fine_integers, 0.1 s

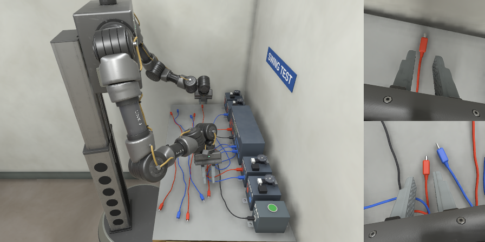R 358 -325 838, -5 -50 -86, -100 9 0, 26. L 508 337 838, 12 49 -87, 97 -24 0, 26. Base. Camera 146 -963 1590, 13 82 -56, 98 -18 -3
35767,-32540,83834,18274,-20003,4894,2589,50796,33702,83784,-21745,-16991,-5805,2589,0,0,0

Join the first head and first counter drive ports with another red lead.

35488,-32617,83669,18058,-20193,4818,2589,50700,34081,83669,-21597,-17113,-5848,2589,-6,0,2
